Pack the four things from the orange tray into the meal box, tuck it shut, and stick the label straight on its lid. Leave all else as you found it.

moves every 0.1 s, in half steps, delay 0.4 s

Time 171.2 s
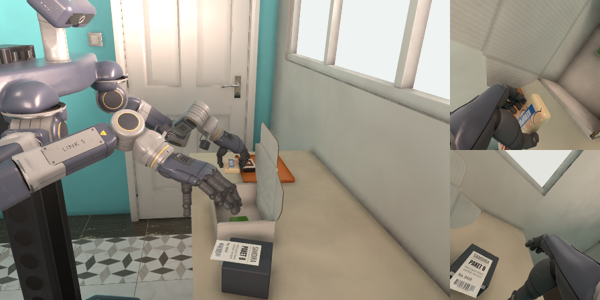C521 R496595404533594490590466474096t515488623i521606624m504606625r487607622l472604602e402569358 L509621519500593537400500500052t515489624i521422625m504422625r487423621l472410609e458607566

L518498379498494500500e513462387
L515504385498494500500e502462391
L510530415
L506560450498498498500t500492500m500502500r500501500
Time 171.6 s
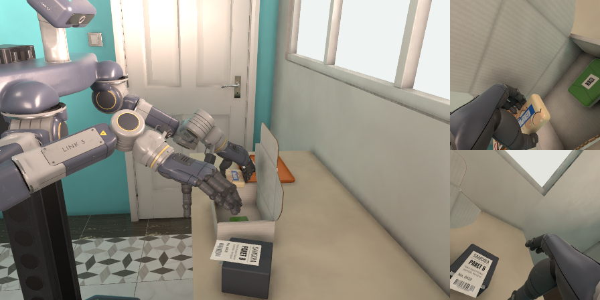C521 R496595403533594490590466474096t515488623i521606624m504606625r487607622l472604602e402569358 L512620491497592538400500493052t514489624i521422625m504422625r487423621l472410609e469600541

L503572482
L500570498
L499556504
L498540502
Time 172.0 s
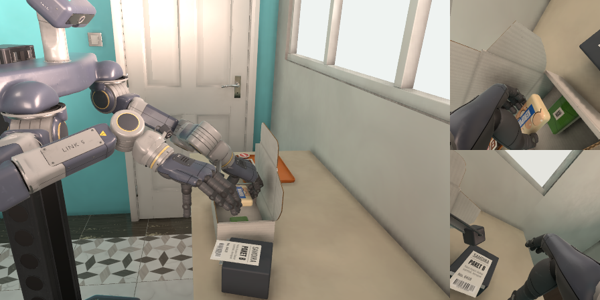C521 R496595403533594491590466474096t515488623i521606624m504606625r487607622l472604602e402569358 L516623467495593538401499488052t514489624i521422625m504422625r487423621l472410609e470594518

L498520502
hold
hold
hold
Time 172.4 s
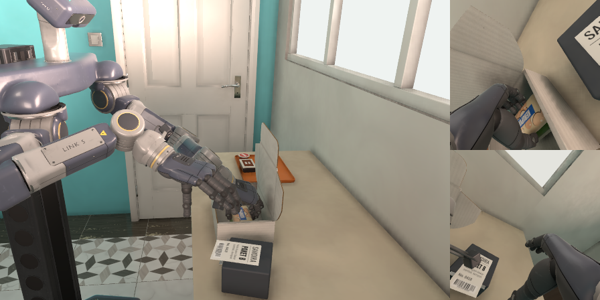C521 R496595404533594491590466474096t515488623i521606624m504606625r487607622l472604602e402569358 L516638464495593537401500488052t514489624i521422625m504421625r487422622l472410609e466599516

hold
Lt501492500
L499498504
hold
L499498504
hold
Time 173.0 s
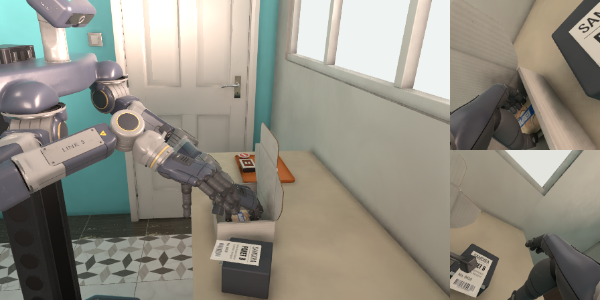C521 R496595403533594491590466474096t515488623i521606624m504606625r487607622l472604602e402569358 L516641464496593537401500488052t514489624i521422625m504422625r487422622l472410609e466601516

hold
Lt500494500i500503500
Lt500498500i500501500m500501500r500501500
Lt500501500i500499500m500499500r500499500l500499500
Lt500502500i500498500m500498500r500497500l500498499
Lt500503500i500496500m500496500r500496500l500496499
Lt500504500i500496500m500495500r500495500l500495498
Lt500508500i500490500m500490500r500488500l500492497
Lt500505500m500491500l500496498
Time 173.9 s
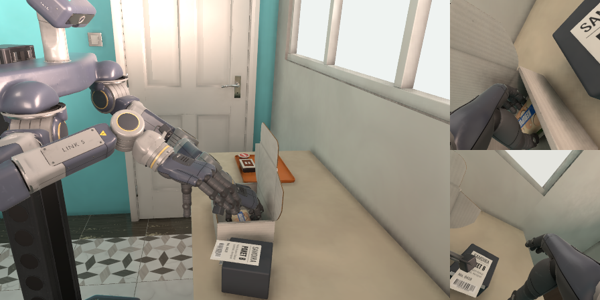C521 R496595403533594491590466474096t515488623i521606624m504606625r487607622l472604602e402569358 L517641465496593537401500488055t515491625i521421625m504421625r487422622l472410609e466601517

Ll500499500
Ll500503501
L498494502
L498472502l500502501
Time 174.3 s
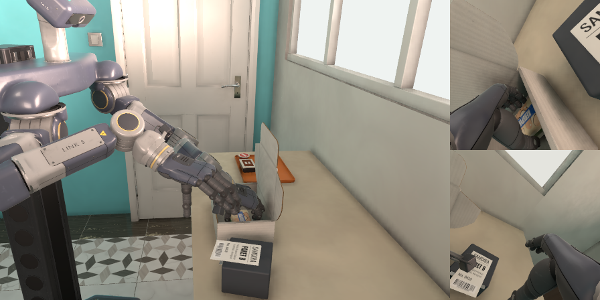C521 R496595403533594491590466474096t515488623i521606624m504606625r487607622l472604602e402569358 L517641465496593537401500488069t515497625i521413625m504413625r487412622l472403606e466601517

L498448502
L499426504e516466499
L496418513e519462505
L490432547496500499500
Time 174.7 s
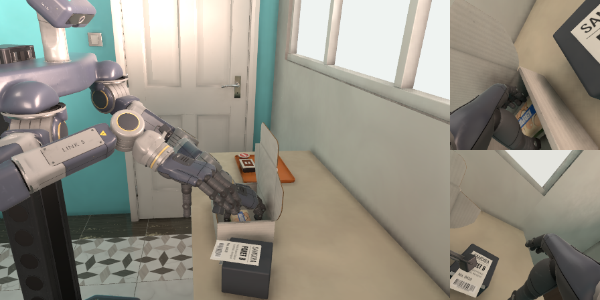C521 R496595403533594491590466474096t515488623i521606624m504606625r487607622l472604602e402569358 L517640465495593537401500488074t515498625i521409625m504409625r487408622l473406607e466601517

L486458583492500499500
L482482608492500501500
L480498620490498500500e488542609
L480506622490498498500e475542611
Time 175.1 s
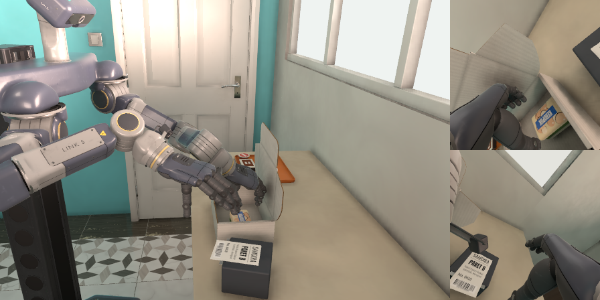C521 R496595403533594491590466474096t515488623i521606624m504606625r487607622l472604602e402569358 L516624466496593536401501488074t515498625i521409625m504409625r487408622l473407608e469594517

L480506620490500498500e462542607
L480506620490500500500e450540603
L480506620490500500500e439538595
L486506621490498498500e431536588
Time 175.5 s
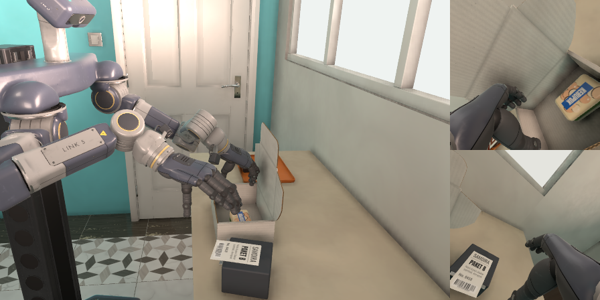C521 R496595404533594491590466474096t515488623i521606624m504606625r487607622l472604602e402569358 L513621490497596529401500487074t515498625i521409625m504409625r487408622l473407608e469601538

L496506623490498498500e424532579
L506506623490500498500e424526566
L518504621490500498500e430518553
L529504618490498498500e444508541
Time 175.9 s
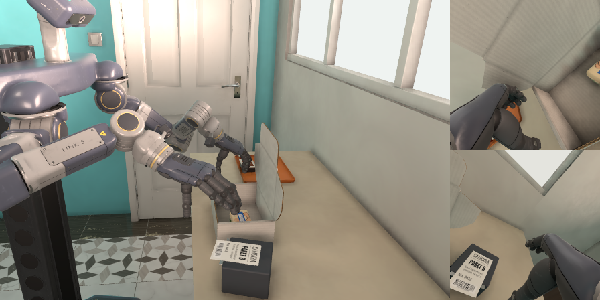C521 R496595403533594491590466474096t515488623i521606624m504606625r487607622l472604602e402569358 L509622516498598521401500488074t515498625i521409625m504409625r487408622l473407608e458611562

L539506616488498498500e460500534
L544506613488500498500e473494530
L547504609490500498500e484488526
L544504603492498499500e492484521
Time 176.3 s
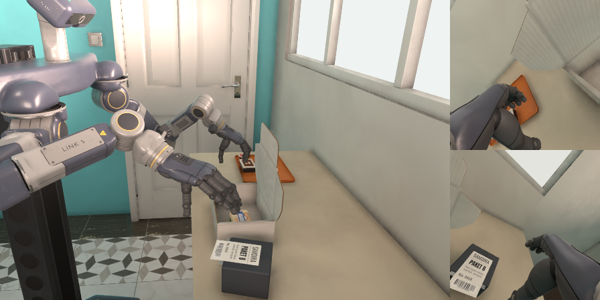C521 R496595404533594491590466474096t515488623i521606624m504606625r487607622l472604602e402569358 L512624543499599513401500487074t515498625i521409625m504409625r487408622l473407608e441617577

L537504591492498497500e499484518
L527502567494500497500
L519500546496500497500
L509498522
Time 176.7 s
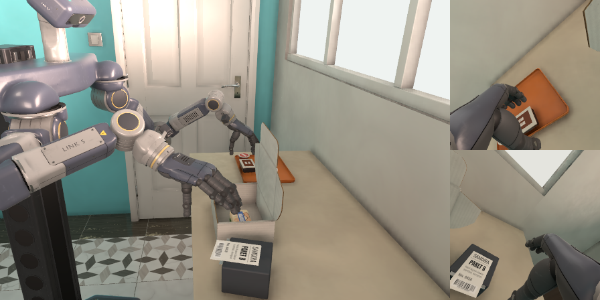C521 R496595404533594491590466474096t515488623i521606624m504606625r487607622l472604602e402569358 L522625567499600504401500487074t515498625i521409625m504409625r487408622l473407608e434615584

hold
hold
L498500500
hold
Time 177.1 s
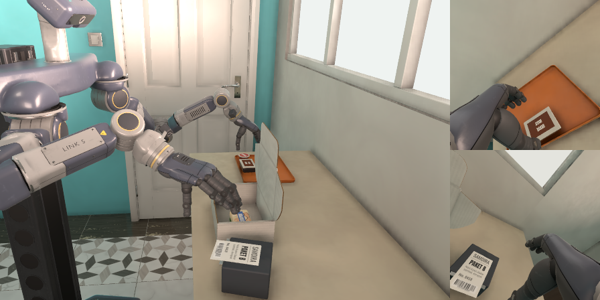C521 R496595404533594491590466474096t515488623i521606624m504606625r487607622l472604602e402570358 L528626581500600500401500486074t515498625i521409625m504409625r487408622l473407608e435612587

L498510500
L498528500
L498544502500502500500
L498552502
L496554501500502500500
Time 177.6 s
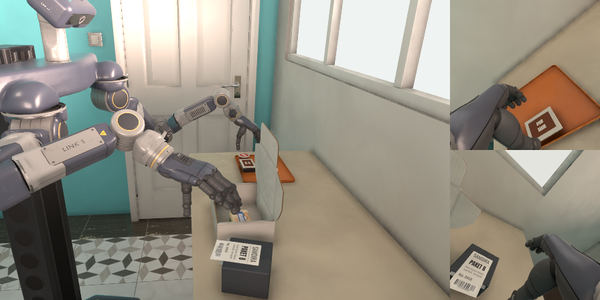C521 R496595404533594491590466474096t515488623i521606624m504606625r487607622l472604602e402569358 L528626581501600500401501486074t515498625i521409625m504409625r487408622l473407608e434612587

L496548499
L498540500
L498534502e490506496
L498524502
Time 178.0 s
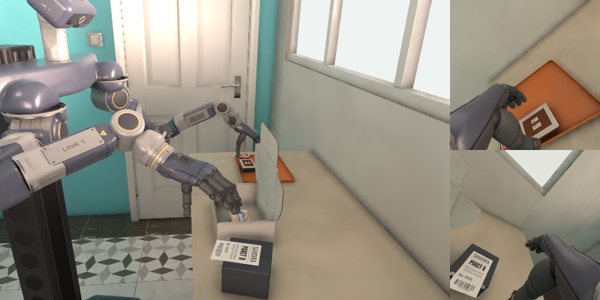C521 R496595404533594491590466474096t515488623i521606624m504606625r487607622l472604602e402569358 L528635581500600500401500487074t515498625i521409625m504409625r487408622l473407608e432616585

hold
hold
L498498498
hold
